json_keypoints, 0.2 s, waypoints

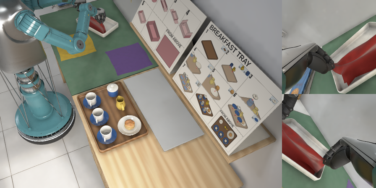R 601 -114 111, 14 2 -99, 98 12 14, 0, tips 15 33 124, 21 44 123, 4 44 124. L 599 94 97, 13 2 -99, -98 -12 -14, 0, tips 16 -37 123, 20 -50 125, 4 -45 124. Base. Camera -395 -1561 1392, 44 46 -77, 72 -70 -1
{"right": {"points": [584.7, -116.0, 230.2, 591.3, -115.1, 110.0, 610.9, -112.6, 112.7], "thumb": [14.5, 32.6, 123.7], "index": [21.0, 44.1, 123.4], "middle": [4.0, 43.7, 123.7]}, "left": {"points": [582.8, 91.8, 215.5, 589.1, 92.8, 95.2, 608.7, 95.3, 97.9], "thumb": [16.3, -37.5, 123.4], "index": [19.9, -50.1, 124.9], "middle": [4.5, -44.8, 124.3]}, "base": [0.0, 0.0, 0.000]}

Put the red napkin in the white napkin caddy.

{"right": {"points": [593.8, -115.1, 222.6, 600.8, -113.7, 102.4, 620.5, -111.3, 105.2], "thumb": [17.0, 47.7, 118.9], "index": [19.4, 37.0, 120.3], "middle": [4.4, 41.3, 122.5]}, "left": {"points": [588.4, 93.9, 210.7, 595.4, 94.2, 90.5, 615.0, 96.7, 93.3], "thumb": [16.4, -50.0, 119.0], "index": [19.7, -40.7, 120.8], "middle": [4.3, -41.5, 122.9]}}
